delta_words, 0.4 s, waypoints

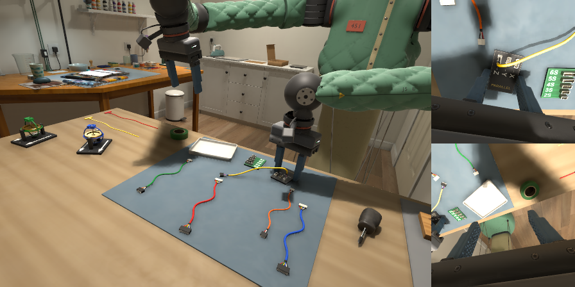R -72 142 659, 17 97 19, -75 0 66, 82. L 208 324 537, 0 100 0, -72 0 69, 44. Camera 338, 3 43 90, 100 -6 0

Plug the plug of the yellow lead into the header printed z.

R right 0 L right 24 up 3 away 9 ccw 16 close 10
